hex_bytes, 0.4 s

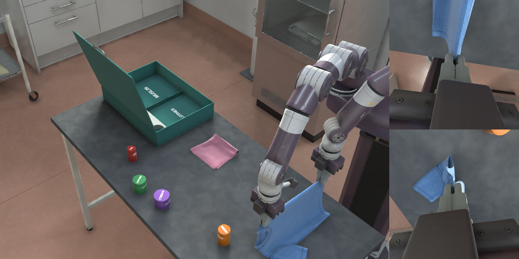R 217 1165 882, 1 100 1, -63 0 78, 4. L 433 1163 1056, -1 100 0, -63 -1 77, 6. Base. Camera 1317, 0 66 75, 100 0 0

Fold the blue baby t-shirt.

803804802800800800FE7800800800800800800EBB800800800
